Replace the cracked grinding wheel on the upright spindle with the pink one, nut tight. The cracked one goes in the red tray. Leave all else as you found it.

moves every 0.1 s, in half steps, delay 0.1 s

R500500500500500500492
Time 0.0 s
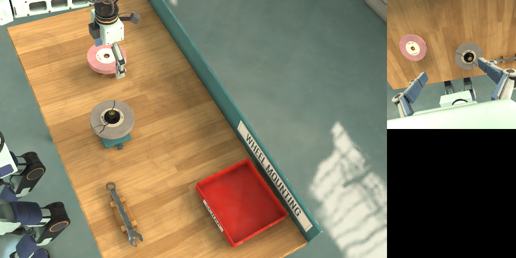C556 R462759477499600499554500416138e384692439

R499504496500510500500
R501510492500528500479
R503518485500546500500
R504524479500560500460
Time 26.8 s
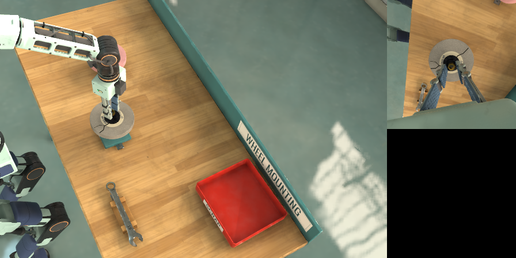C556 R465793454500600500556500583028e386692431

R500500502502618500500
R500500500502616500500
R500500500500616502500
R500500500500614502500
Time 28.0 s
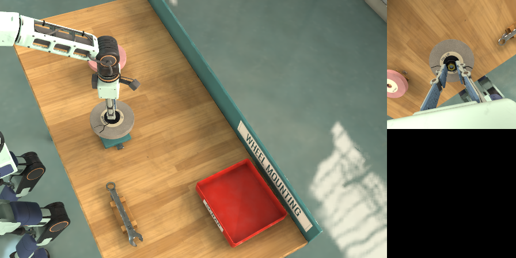C556 R465793454500600501481501402028e385692435

R500500500500614502500
R500500500500616500500
R500500500500616500500
R500500500502616500500
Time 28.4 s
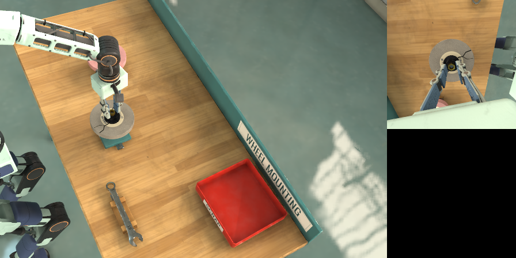C556 R465793454500600500419500442028e385692436

R500500500502616500500
R500500500500616502500
R500500500500608502472
R500500500500566500500
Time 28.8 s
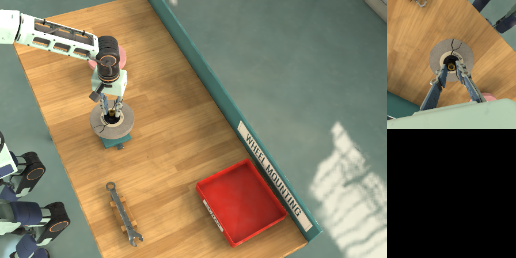C556 R465793454500600500403500525028e385692437

R500500500500524500500
hold
hold
hold
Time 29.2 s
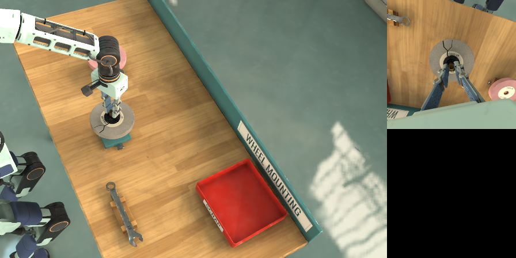C556 R465793454500600500415499553018e385692437

R500498500500490500500
R500498500500450498500
R500498500500408498500
R500498500500390498500
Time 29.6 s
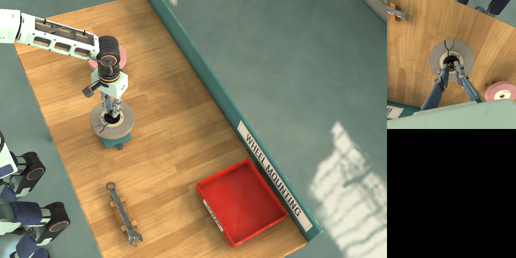C556 R465793454500600500408500538018e385692437

R500498500500386498500
R500498500500384498500
R500498500498384498500
R500498500498384498500
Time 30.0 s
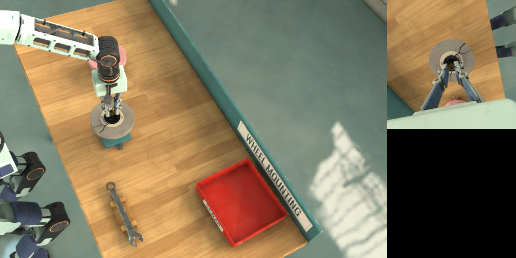C556 R465793454500600500416500446018e385692435

R500498500500384500500
R500498500500384500500
R500498500500384498500
R500498500500384498500
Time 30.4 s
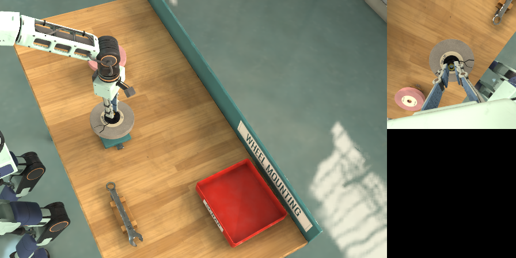C556 R465793454500600501487501401018e385692434

R500498500498384498500
R500500500498384498500
R500500500498386498500
R500500500498384498500
